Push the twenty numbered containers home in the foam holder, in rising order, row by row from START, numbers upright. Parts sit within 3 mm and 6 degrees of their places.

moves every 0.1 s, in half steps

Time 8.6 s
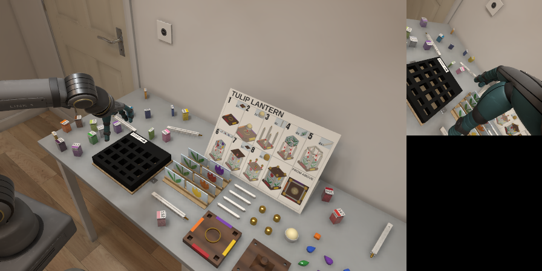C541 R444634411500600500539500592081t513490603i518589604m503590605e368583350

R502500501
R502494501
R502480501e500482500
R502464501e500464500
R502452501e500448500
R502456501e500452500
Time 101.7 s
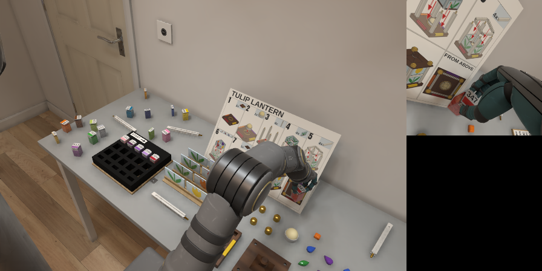C541 R581674393501600500590499544022t513521604i518555605m503555605e518588325

R322502528499476502500
R321502530500476500500
R322500528500476500500
R322500528500476500500
R324500527500476503500
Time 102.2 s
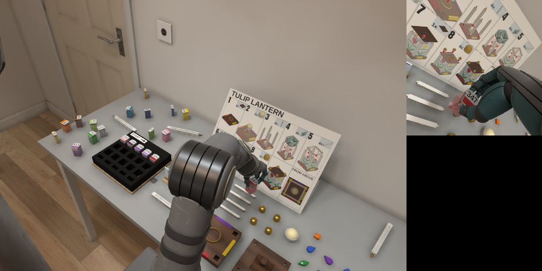C541 R544674399501600500581499559022t513521604i518555605m503555605e503581322

R325500528499476502500
R325500528499476502500
R324500529499476502500
R325500528499476502500
R334500527500478500500
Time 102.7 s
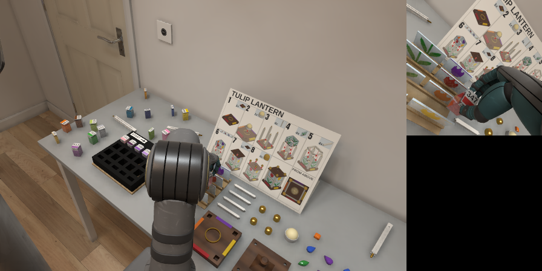C541 R508674406501600500570500572022t513521604i518555605m503555605e495580322

R357504523500480500500
R395508517502484501500
R434510509500488503500
hold
hold
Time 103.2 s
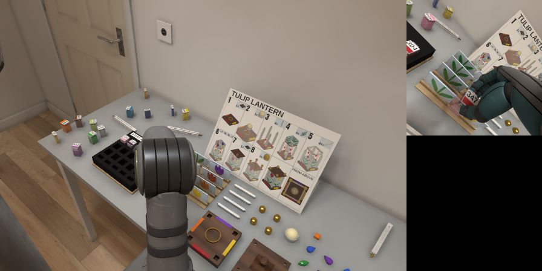C541 R487676409500600500562500579022t513521604i518555605m503555605e490582326

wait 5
R503498500
hold
hold
B500503500
B500511500
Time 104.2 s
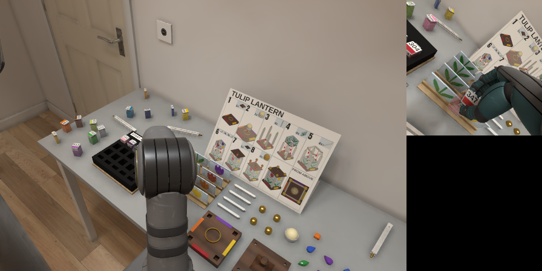C541 R486676409500600500561500579022t513521604i518555605m503555605e490582326

B500522500
B500535500
Rt501523492i499485495 B500546500
B500555500
B500562500
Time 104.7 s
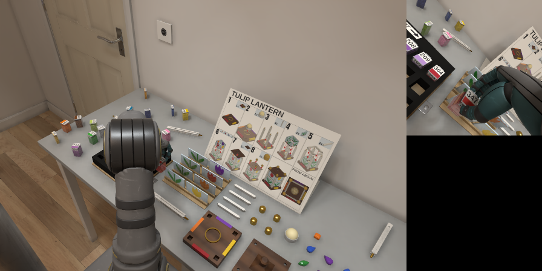C541 R469676422500600500561500579022t513521604i517555605m503555605e475582337

B500567500
B500570500
B500570500
B500568500
B500564500
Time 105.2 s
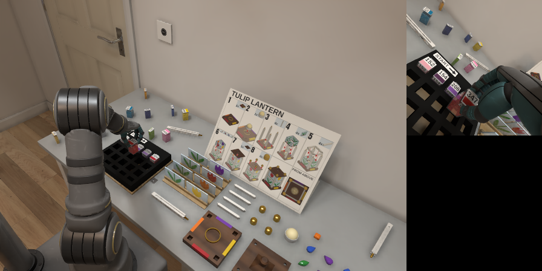C541 R441676444500600500561500579022t513521604i517555605m503555605e448582359

B500557500
B500549500
B500539500
B500528500
B500515500
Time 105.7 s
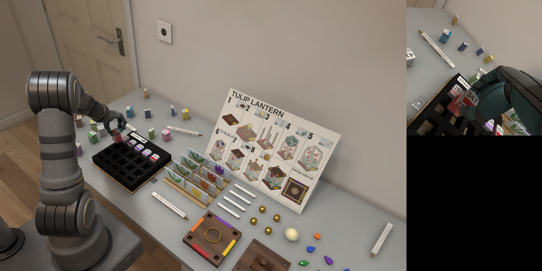C541 R425676457500600500561500579022t513521604i517555605m503555605e429582373

hold
hold
hold
hold
hold
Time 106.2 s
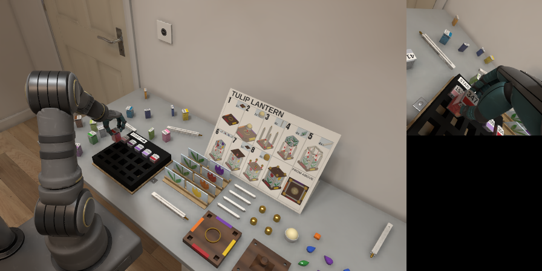C541 R425676457500600500561500579022t513521604i517555605m503555605e429582374

hold
hold
R499512502500498500500
R495524503
R495536503
R496536502500498500500
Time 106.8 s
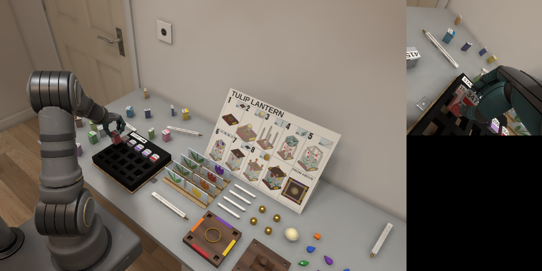C541 R424680457500600500560500580022t513521604i517555605m503555605e428583376

R499532502
R500524500
R500520500
R503520500
R503528500
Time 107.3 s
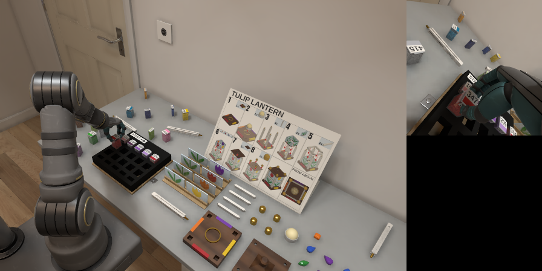C541 R423685458500600500560500580022t512521604i517555605m503555605e427585379

R503534500t500523492
R501530498
hold
hold
hold
